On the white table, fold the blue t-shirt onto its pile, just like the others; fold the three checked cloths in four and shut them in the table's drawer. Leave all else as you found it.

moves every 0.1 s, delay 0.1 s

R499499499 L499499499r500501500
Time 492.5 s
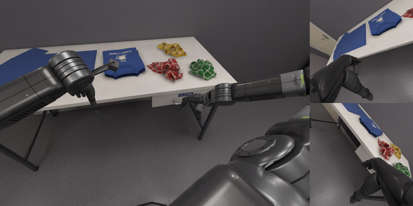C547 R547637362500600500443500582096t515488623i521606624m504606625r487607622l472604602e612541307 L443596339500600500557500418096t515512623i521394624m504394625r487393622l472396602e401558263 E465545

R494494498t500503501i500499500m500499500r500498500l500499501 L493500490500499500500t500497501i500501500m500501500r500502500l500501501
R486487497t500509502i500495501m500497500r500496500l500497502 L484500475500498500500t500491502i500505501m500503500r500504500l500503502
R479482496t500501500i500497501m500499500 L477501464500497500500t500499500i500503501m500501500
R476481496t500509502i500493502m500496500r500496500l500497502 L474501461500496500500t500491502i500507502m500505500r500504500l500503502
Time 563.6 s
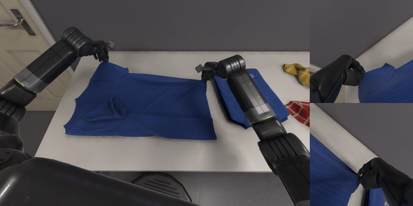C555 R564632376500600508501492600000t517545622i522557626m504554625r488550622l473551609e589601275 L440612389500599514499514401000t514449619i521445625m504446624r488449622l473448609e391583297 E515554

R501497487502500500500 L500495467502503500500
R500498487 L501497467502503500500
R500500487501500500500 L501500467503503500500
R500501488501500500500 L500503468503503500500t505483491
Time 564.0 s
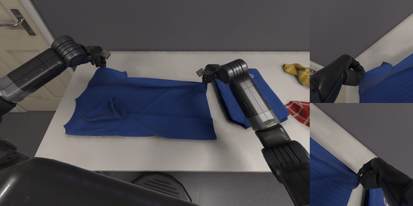C555 R564631372500599511501489599000t517545622i522557626m504554625r488550622l473551609e592604271 L440610376501598518496518402000t514449619i521445625m504447624r488449622l473448609e382579288 E515554

R501502488502500500500 L500506468502503500500e482474480
R501502488 L501508469502503500500i499517493r500501500
R501504488502500500500 L501511469502502499500l500501500
R501505488 L501514470502502499500t505483491
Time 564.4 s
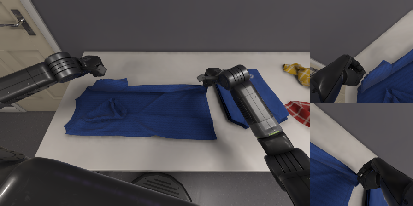C555 R564632367500599513501487599000t517545622i522557626m504554625r488550622l473551609e594606266 L440613363501598522492522403000t514448619i521445625m504448624r488450622l473448609e375570280 E515554

R501506488502500500500 L500515471502503500500
R501506490 L500517473503503500500m501506497r500499499l500499500
R500508490502500501500 L501520474503503500500i499518492
R501508491 L501523476502503499500r500499500
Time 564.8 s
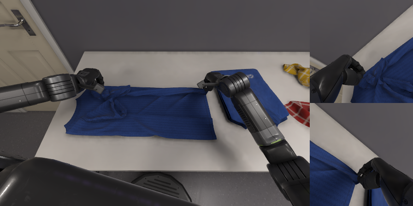C555 R564635363500599515501485599000t517545622i522557626m504554625r488550622l473551609e595609262 L440619352503597525489525404000t514448620i520445626m504448624r488450622l473448609e371559275 E515554

R501509492502500500500 L500524479502503500500t504486492i500516493m500505498
R501509493 L500525481502503500500t503493496i503512496m500503499
R500511493501500500500 L501526483503503500500t502502499i503507498m500500501
R500511494502500500500 L501528485503502499500t501510502i501502500m500498501
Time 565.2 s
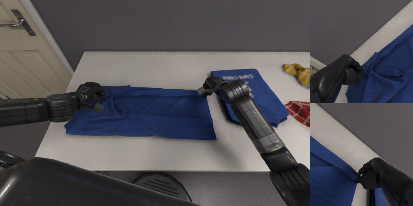C555 R564639360500598518501482598000t517545622i522557626m504554625r488550622l473551609e596611257 L440629344504596528485529405000t514449620i520445626m503448624r488449622l473447610e370557274 E515554

R500510495 L501527488502502499500
R501506497 L500517492501502500500
hold
Lt500505502i500502500m500503501
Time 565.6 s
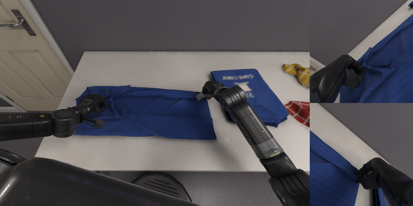C555 R564643358500598519501481598000t517545622i522557626m504554625r488550622l473551609e596613254 L440640339507595531482532407000t514458621i522446626m503446625r488449622l473447610e370563272 E515554

L501499500
Lt500503502i500502500
Lt500500501
hold
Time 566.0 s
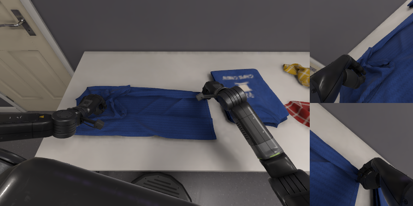C555 R564643358500598519501481598000t517545622i522557626m504554625r488550622l473551609e596613254 L440640339506595531482532407000t514462623i522448626m503449626r488449622l473447610e370562272 E515554

R502500501 L501500501t501497501
L501500502t501497500i499501499m501501499
Lt501496500
Lt501491497i499506498m501503499
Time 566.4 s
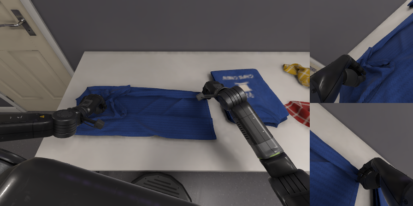C555 R564643359500598519501481598000t517545622i522557626m504554625r488550622l473551609e596613254 L440640339506595531482532407000t515460624i521449626m504449626r488449622l473447610e370563272 E515554

Lt502484493i499510496m500505498
L499495500t502488495i499509497m500503498r500499500l500499500
L495484500t501496498i500502498m500498499r500496500l499496500
L490475502499500500500t501503500i501494501m500495500r500495500l500495500
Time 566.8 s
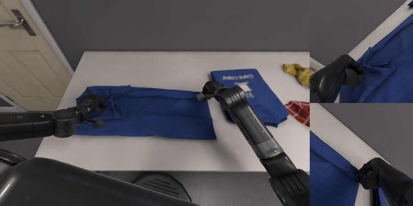C555 R564643359500598519501481598000t517545622i522557626m504554625r488550622l473551609e596613254 L440640339506595531482532407000t514457623i521449626m504451625r488449622l473447610e370562272 E515554

L486473505497500501500t500512501i501489501m500490501r500490500l500491500
L483476508495500501500t500507501i500495500m500494501r500496500l500496500
L480479511493500502500t500509501i500493499m500491500r500493500l500494500
L478481513491499502500t500503500i500498499m500496500r500497500
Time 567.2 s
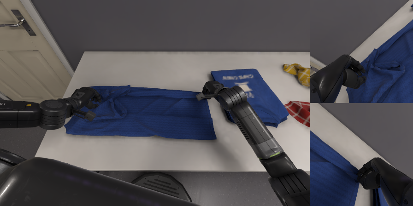C555 R564643359500598519501481598000t517545622i522557626m504554625r488550622l473551609e596613254 L434630341505596528481528406009t515465624i521441626m504442625r488441622l472439609e370544275 E515554

L477481514490499502500t500507500i500492500m500492500r500492500l500492500
L477482514490499502500t500503500i500497500m500497500r500497500l500496500
L477482515490500502500t500507500i500493500m500493500r500493500l500492500
L477482515490500502500t500504500i500497500m500497500r500497500l500497500
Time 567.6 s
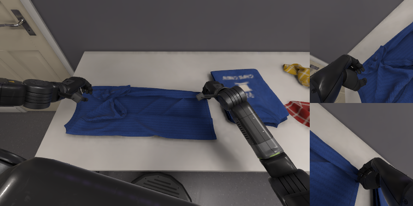C555 R564643359500598519501481598000t517545622i522557626m504554625r488550622l473551609e596613254 L425623346503599515482515403021t515471624i521435625m504435625r488434622l472432610e375526277 E515554

L478482515490500502500t500508500i500492500m500492500r500492500l500493500
L482485513492499502500t500509500i500491500m500491500r500492500l500492500
L490490507m500493500r500493500
L497496502
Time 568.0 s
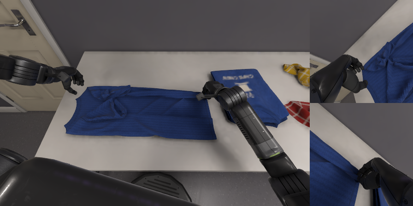C555 R564643359500598519501481598000t517545622i522557626m504554625r488550622l473551609e596613254 L415617352500600501482501402038t514479624i521427625m504427625r488426622l472424610e386509284 E515554

L499499499500500500500
L500499499
hold
hold
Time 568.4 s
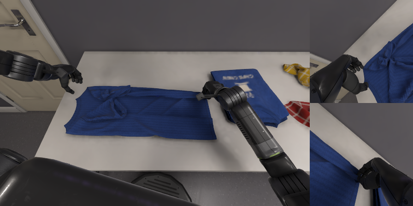C555 R564643359500598519501481598000t517545622i522557626m504554625r488550622l473551609e596613254 L414616352500600500482500402045t514483624i521423625m504423625r488423622l472421610e388507284 E515554

hold
hold
L501499498
hold
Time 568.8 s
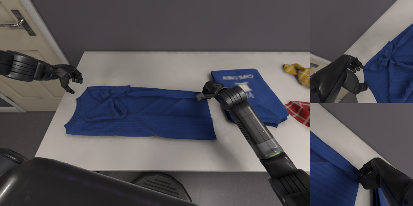C555 R564643359500598519501481598000t517545622i522557626m504554625r488550622l473551609e596613254 L414616352500600500482500402045t514483624i521423625m504423625r488423622l472421610e388507284 E515554

hold
hold
L511505507500499500500m500499500r500499500l500499500
L521512515500498500500t501501500i500499500m500498500e508511525
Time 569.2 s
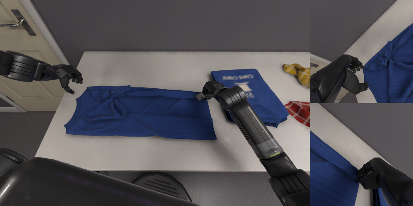C555 R564643359500598519501481598000t517545622i522557626m504554625r488550622l473551609e596613254 L415616352500600500482500402045t514483624i521423625m504423625r488423622l472421610e388507284 E515554

L526517519500497500500r500499500
L527517519500497500500t500502500i500499500r500499500l500498500
L527516518500496500500r500499500
L526516517500497500500i500499500m500499500r500498500
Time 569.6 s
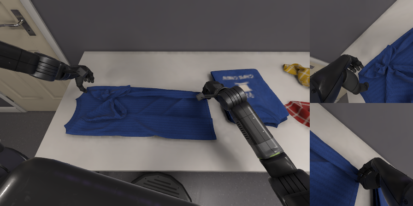C555 R564643359500598519501481598000t517545622i522557626m504554625r488550622l473551609e596613254 L425623359500600499486499401048t515485624i521422625m504422625r488422622l472419610e391513295 E515554

L525517516501497500500r500499500
L523519513501497500500
L521523509e512523522
L518525506
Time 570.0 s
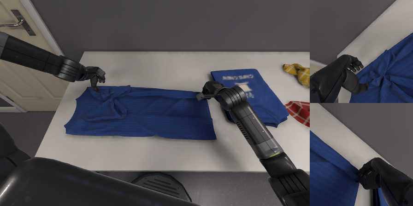C555 R564643359500598519501481598000t517545622i522557626m504554625r488550622l473551609e596613254 L434631366500600500491500400049t515485624i521421625m504421625r487420622l472418610e397520306 E515554

L512517502
hold
hold
hold
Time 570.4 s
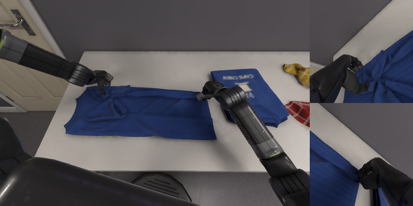C555 R564643358500598519501481598000t517545622i522557626m504554625r488550622l473551609e596613254 L438637367500600500491500400049t515485624i521421625m504421625r487420622l472418610e400526311 E515554

hold
Le494504497
Le488510494
Le481517490
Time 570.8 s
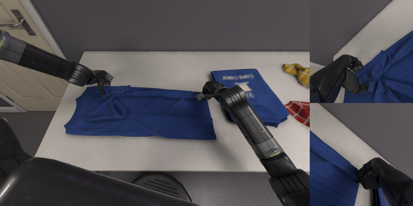C555 R564643359500598519501481598000t517545622i522557626m504554625r488550622l473551609e596613254 L438637367500600500491500400049t515485624i521421625m504421625r487420622l472418610e399527311 E515554

Le479519488
Le479521487
Le481521487
hold
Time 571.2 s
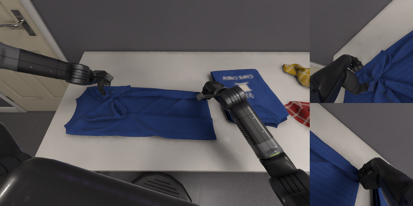C555 R564643359500598519501481598000t517545622i522557626m504554625r488550622l473551609e596613254 L438637367500600500491500400049t515485624i521421625m504421625r487420622l472418610e392535307 E515554

hold
Le497504498
hold
hold
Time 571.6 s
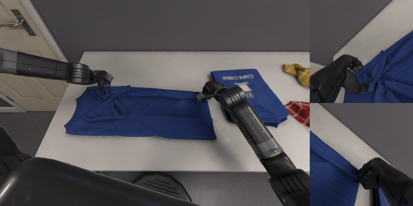C555 R564643359500598519501481598000t517545622i522557626m504554625r488550622l473551609e596613254 L438637367500600500491500400049t515485624i521421625m504421625r487420622l472418610e389539305 E515554

hold
L500502499t500498500i500502500m500502500r500502500
L500504499t500495500m500501500r500504500l500504500
L500506499t501485498i499507499m500504499r500504500
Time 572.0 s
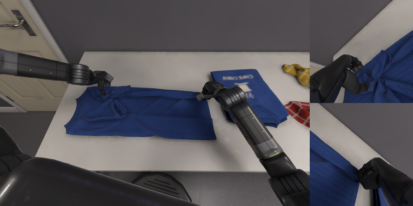C555 R564643359500598519501481598000t517545622i522557626m504554625r488550622l473551609e596613254 L438638367500600500491500400047t515484624i521422625m504422625r488421622l472419610e388539304 E515554

L499507499t500496500i500504500m500504500r500504500l500502499
L500507499i500503500m500504500r500503500l500503500
L500506498t500502501i500500501m500499501r500505500l500505500e508496507
L500506498t501492499i500504500m500501500l500506500e510494508
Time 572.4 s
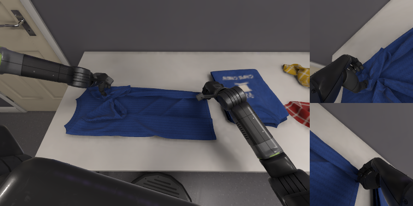C555 R564643359500598519501481598000t517545622i522557626m504554625r488550622l473551609e596613254 L438642367500600500491500400037t515478624i521427625m504426625r488426622l472423609e391539307 E515554

L500506499t500499500i500501500r500502500l501502500e510494508
L501506499t500503501m500503500r500498500l501498500e513495510
L501505499t499505501e512494509
L501504499l500499500e508497506
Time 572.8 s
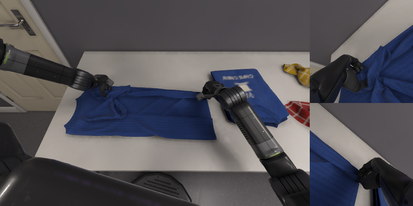C555 R564643359500598519501481598000t517545622i522557626m504554625r488550622l473551609e596613254 L437644367500600500491500400035t515477624i521428625m504427625r488428622l473426609e395536310 E515554

hold
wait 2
Lt500499500r500501500
Lt500496500i500502500m500501500r500505500l500505500
Lt501491498i500504499m500502499r500506500l500506500
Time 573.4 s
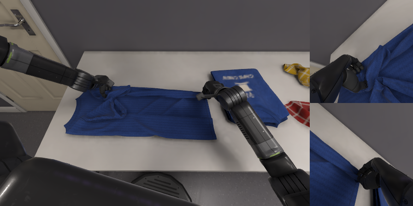C555 R564643359500598519501481598000t517545622i522557626m504554625r488550622l473551609e596613254 L437645367500600500491500400036t515478625i521428625m504428625r488427622l473425609e397535312 E515554

Lt501486497i500507499m500504499r500505500l500505500
Lt501490498r500503500l500503500
Lt501492498i500505499m500503499r500502500l500502500
Lt500495499i500504499m500503500r500503500l500503500
